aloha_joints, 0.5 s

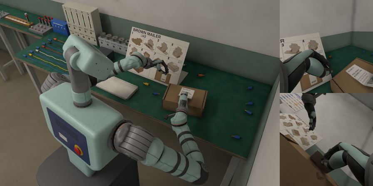R joints 30 45 -45 105 -48 -36 113, 574 -136 101, 78 30 -54, 51 19 84, 0, tips 13 37 103, 17 44 104, 3 43 105. L joints 54 28 -32 94 53 -68 86, 617 19 177, 15 -63 -76, -99 -7 -14, 3, tips 13 -31 104, 18 -47 105, 4 -48 105. Torso joints 237. Base. Camera -262 -565 1037, 53 48 -70, 63 -77 -5
[0.946, 0.495, -0.551, 1.642, 0.925, -1.192, 1.495, 0.04, 0.013, -0.031, 0.104, 0.018, -0.047, 0.105, 0.004, -0.048, 0.105, 0.530, 0.791, -0.794, 1.829, -0.830, -0.620, 1.966, 0.00, 0.013, 0.037, 0.103, 0.017, 0.044, 0.104, 0.003, 0.043, 0.105, 0.237, 0.000, 0.000, 0.000]

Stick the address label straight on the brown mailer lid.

[1.015, 0.310, -0.641, 1.424, 0.744, -1.078, 1.515, 0.05, 0.013, -0.031, 0.105, 0.018, -0.048, 0.105, 0.003, -0.048, 0.105, 0.523, 0.768, -0.794, 1.848, -0.765, -0.699, 1.914, 0.00, 0.016, 0.063, 0.088, 0.016, 0.019, 0.088, 0.005, 0.028, 0.095, 0.236, 0.000, 0.000, -0.001]
